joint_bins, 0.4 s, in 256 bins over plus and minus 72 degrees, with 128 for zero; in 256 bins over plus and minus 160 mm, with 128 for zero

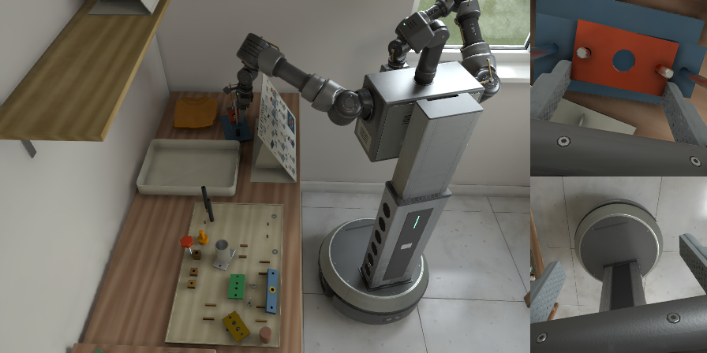R joints 123 11 -110 130 -60 17 -153, 377 -88 995, 0 0 -100, 0 -100 0, 110. L joints -57 133 19 91 -52 10 35, 504 576 890, 2 25 -97, 100 -3 1, 86. Torso joints 699. Base. Camera -987 758 2063, 67 -13 -73, -22 -98 -2

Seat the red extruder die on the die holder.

128 128 128 128 128 128 128 255 129 127 127 128 129 128 125 186 128 128 128 128
